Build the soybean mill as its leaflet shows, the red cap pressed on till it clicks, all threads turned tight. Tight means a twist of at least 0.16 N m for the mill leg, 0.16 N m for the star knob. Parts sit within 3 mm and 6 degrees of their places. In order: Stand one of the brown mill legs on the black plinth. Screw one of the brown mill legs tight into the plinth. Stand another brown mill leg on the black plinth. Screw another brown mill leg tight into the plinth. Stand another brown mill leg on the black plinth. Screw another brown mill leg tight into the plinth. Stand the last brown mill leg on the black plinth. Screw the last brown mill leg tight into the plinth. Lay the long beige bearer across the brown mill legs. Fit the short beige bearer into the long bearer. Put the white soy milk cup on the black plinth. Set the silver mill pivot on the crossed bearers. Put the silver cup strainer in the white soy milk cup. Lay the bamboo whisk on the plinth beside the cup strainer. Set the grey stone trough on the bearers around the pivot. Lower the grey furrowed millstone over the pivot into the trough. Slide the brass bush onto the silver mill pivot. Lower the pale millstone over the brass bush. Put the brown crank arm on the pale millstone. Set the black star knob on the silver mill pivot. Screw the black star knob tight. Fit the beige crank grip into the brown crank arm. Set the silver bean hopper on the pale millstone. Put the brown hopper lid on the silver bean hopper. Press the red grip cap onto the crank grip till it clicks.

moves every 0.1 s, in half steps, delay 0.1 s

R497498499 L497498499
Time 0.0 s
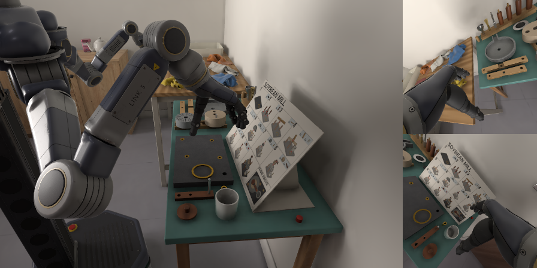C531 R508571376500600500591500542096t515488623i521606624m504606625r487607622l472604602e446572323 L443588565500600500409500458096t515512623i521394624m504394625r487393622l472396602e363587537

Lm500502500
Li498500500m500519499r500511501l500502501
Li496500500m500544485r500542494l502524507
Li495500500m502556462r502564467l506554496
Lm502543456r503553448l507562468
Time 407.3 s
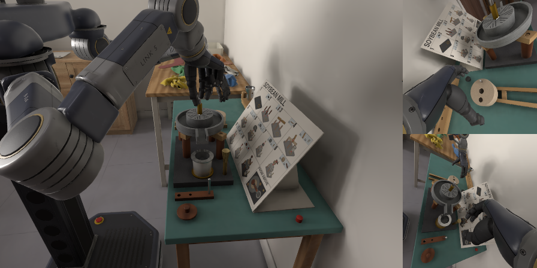C531 R499558389502600500546499589029t514525624i524569625m507570625r490540566l479539559e453544310 L513605507500600501442499581096t515519619i521389620m504388622r487387618l472390598e426571538

R501482382e444510468 L509544485
R501480384499504503500 L504528494
R500480386 L501520497
R499484404 L498512501
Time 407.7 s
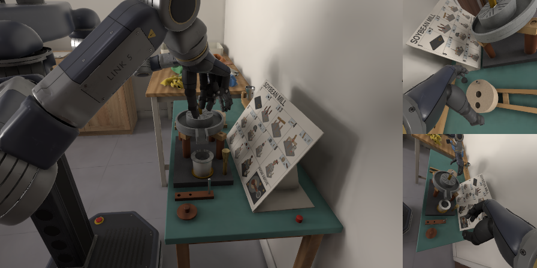C531 R499553363500600500548500588029t514525624i524569625m507570625r490540566l479539559e440547302 L516614504500600500443500582096t515519619i521389620m504388622r487387618l472390598e428576535

R499488424e475494489 L498506501
R499492448
R498494470500502500500
R499496487
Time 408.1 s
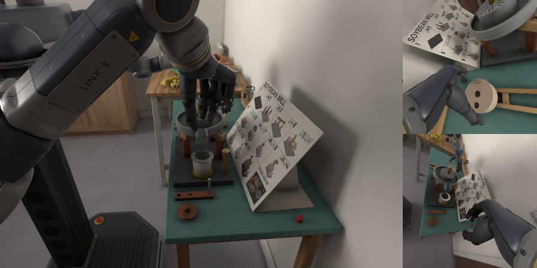C531 R500551348500600500549500587029t514525624i524569625m507570625r490540566l479539559e434547300 L516615504500600500443500582096t515519619i521389620m504388622r487387618l472390598e428577535

hold
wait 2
L497498499
hold
R497498503
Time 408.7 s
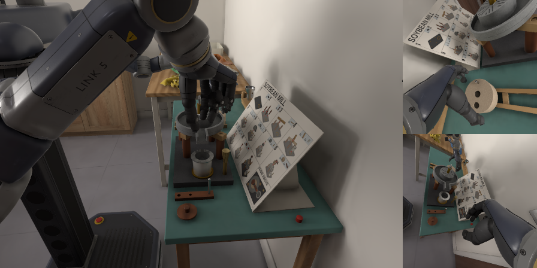C531 R500551347500600500549500587029t514525624i524569625m507570625r490540566l479539559e434547299 L516615504500600500443500582096t515519619i521389620m504388622r487387618l472390598e428577535

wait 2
R498500501
hold
L498502501
L498510501
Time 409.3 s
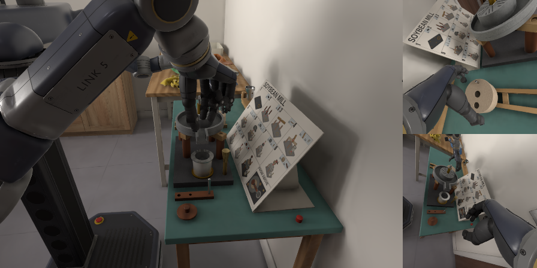C531 R500551347500600500549500587029t514525624i524569625m507570625r490540566l479539559e434547299 L516615504500600500443500582096t515519619i521389620m504388622r487387618l472390598e428577535

L498522501
L497534499
L497540499
L498532501e499506492
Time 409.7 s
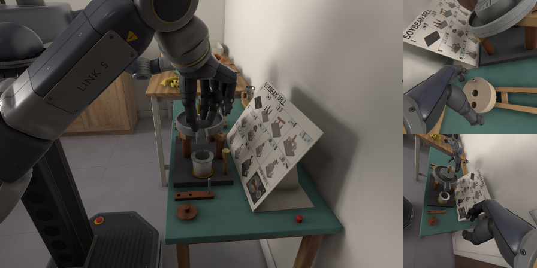C531 R500551347500600500549500587029t514525624i524569625m507570625r490540566l479539559e434547299 L516620504500600500443500582096t515519619i521389620m504388622r487387618l472390598e428579534

L498522501
L498512501
L497506499
hold
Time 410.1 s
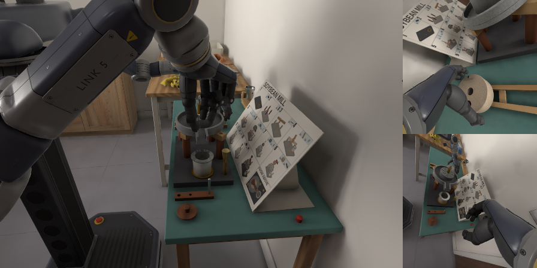C531 R500551347500600500549500587029t514525624i524569625m507570625r490540566l479539559e433546299 L516625504500600500443500582096t515519619i521389620m504388622r487387618l472390598e427581533

hold
L498500501
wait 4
L498498501
hold
hold
Lt500496503i500502502m500504503r500505503l500509506
L498500501
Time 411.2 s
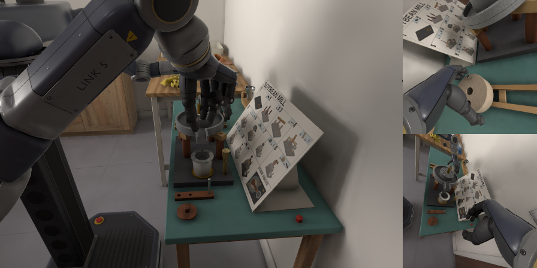C531 R500551347500600500549500587029t514525624i524569625m507570625r490540566l479539559e433546299 L516626504500600500443500582096t515519619i521389620m504388622r487387618l472390598e427581533

Lt500495503i500503502m500505503r500505503
Lt500492503i500505503m500506501r500506501l500503502
Li500505502m500506500r500506501l500504502
Lt500494502i500505502m500505500
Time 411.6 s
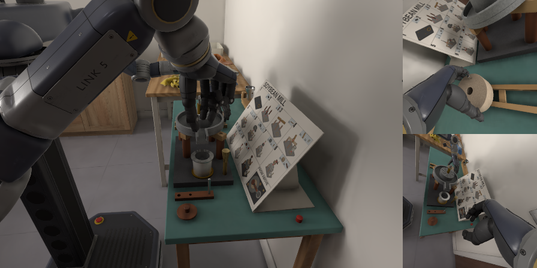C531 R500551347500600500549500587029t514525624i524569625m507570625r490540566l479539559e433546299 L516626504500600500443500582096t515512623i521392623m504395625r488395621l472399604e427581533

Lt501500500i500504501m500506500r500505500
Lt500501500m500506501r500504500l500502501
Lt500492502i499500500m500502501r500502500l500499499
Lt500473505i499507502m500505501
Lt501455503i499517503m500510500
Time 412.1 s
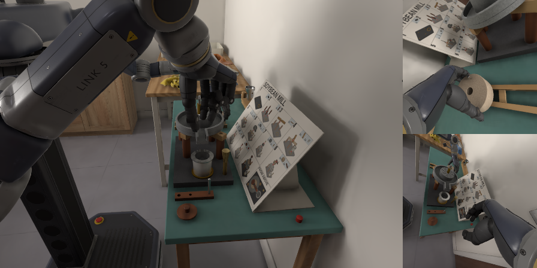C531 R500551347500600500549500587029t514525624i524569625m507570625r490540566l479539559e433546299 L516626504500600500443500582096t515513623i521397625m504399625r488400622l472403606e427581532

Lt501452502i500521503m500513500
Lt502452501i499524505m500518500r500502500l500501501
L500502496i499525505m500519500r500503500
hold
